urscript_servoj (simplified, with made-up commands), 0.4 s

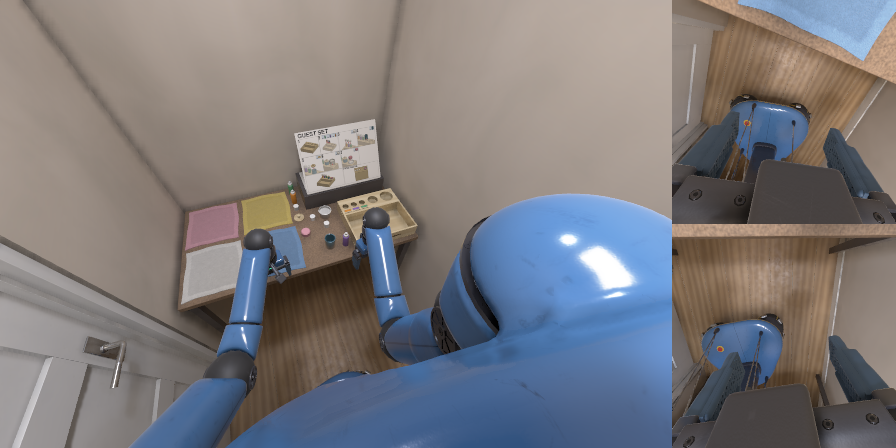R joints 22 5 109 0 -113 -22, 425 -357 199, 0 0 -100, 0 -100 0, 94. L joints -29 27 75 0 -101 29, 530 -31 184, 0 0 -100, 0 -100 0, 94. Torso joints 845. Base. Camera 96 -37 946, 55 -31 -77, -49 -87 0
right: servoj([0.3886, 0.0821, 1.8941, -0.0003, -1.9759, -0.3893])
right: rq_move(0)
left: servoj([-0.5008, 0.4632, 1.3035, -0.0001, -1.7666, 0.5008])
left: rq_move(0)
set_torso([0.845])
set_base([0.000, 0.000, 0.0000])

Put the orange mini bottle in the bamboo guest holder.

right: servoj([0.3861, 0.0836, 1.8912, -0.0013, -1.9751, -0.3871])
left: servoj([-0.4989, 0.4647, 1.2991, 0.0009, -1.7643, 0.4991])
set_base([0.051, -0.009, -0.0224])
